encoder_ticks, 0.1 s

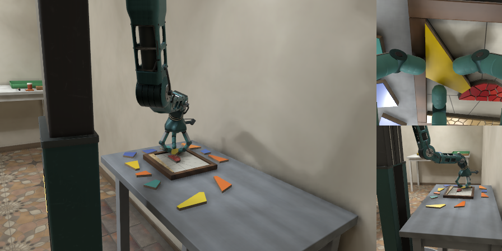R joints -47 5 78 19 -46 150, 325 304 826, 0 1 -100, -37 -93 -1, 35, tips 0 -26 136, 23 13 136, -22 13 136. Torso joints 823. Base. Camera -176 -701 1230, 47 84 -25, 88 -48 4
1512,2107,2937,2266,1520,3759,35,0,-26,136,23,13,136,-22,13,136,823,0,0,2048

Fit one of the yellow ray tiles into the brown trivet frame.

1511,2109,2927,2268,1529,3756,20,0,-25,136,18,10,134,-18,12,135,823,0,0,2048
